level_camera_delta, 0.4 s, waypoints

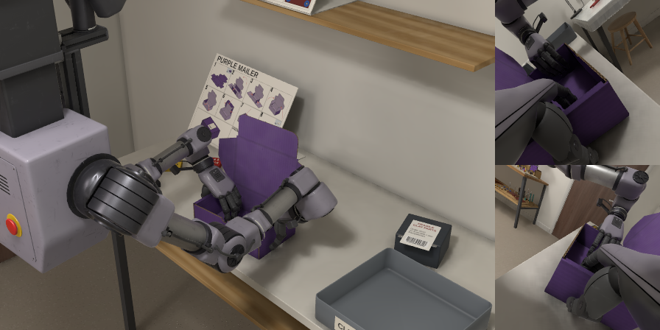R 35 1084 1471, -22 97 1, -73 -18 66, 22, tips 14 29 123, 22 66 125, 5 67 124, -13 66 122, -32 65 110. L -102 1096 1629, 5 100 0, -73 4 68, 69, tips 17 -3 124, 24 -88 125, 5 -87 125, -14 -83 122, -35 -82 109. Base. Camera 1872, -1 50 87, 100 2 0

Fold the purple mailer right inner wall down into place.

R502505491492501509485t502513496i499491498m500495499r500496499l500497499 L496513495500500502498t498499500i500503500m500500500r500500500l500500500 B500500500
